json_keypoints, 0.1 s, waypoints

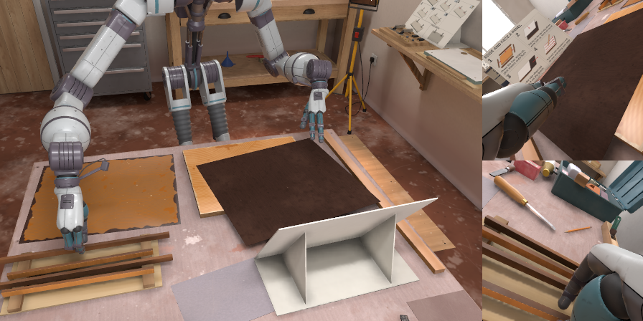R 748 -618 809, -1 0 -100, 95 -32 -1, 8, tips 22 38 153, 23 78 155, 9 54 93. L 497 313 825, 18 4 -98, -86 50 -14, 35, tips 72 -128 92, 37 -177 119, 6 -189 126. Base. Camera 1673 -551 1678, -74 34 -57, 40 91 2
{"right": {"points": [748.8, -618.1, 928.5, 734.8, -613.1, 808.6, 761.3, -622.0, 808.4], "thumb": [21.5, 37.7, 153.3], "index": [23.4, 77.9, 154.7], "middle": [8.6, 54.2, 92.8]}, "left": {"points": [475.4, 308.5, 943.0, 473.3, 326.8, 821.3, 520.3, 299.4, 828.7], "thumb": [72.3, -127.9, 91.7], "index": [37.4, -177.3, 119.5], "middle": [6.3, -189.1, 126.1]}, "base": [0.0, 0.0, 0.000]}

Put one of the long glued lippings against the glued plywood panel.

{"right": {"points": [748.7, -617.8, 923.8, 734.6, -612.8, 803.9, 761.6, -621.8, 803.7], "thumb": [21.6, 37.2, 153.2], "index": [23.2, 78.2, 154.7], "middle": [8.6, 54.2, 92.9]}, "left": {"points": [475.8, 308.0, 943.1, 473.2, 326.9, 821.3, 521.0, 298.8, 828.8], "thumb": [73.1, -127.4, 92.0], "index": [37.7, -177.1, 119.6], "middle": [6.1, -189.3, 125.9]}, "base": [-0.3, 0.5, 0.000]}
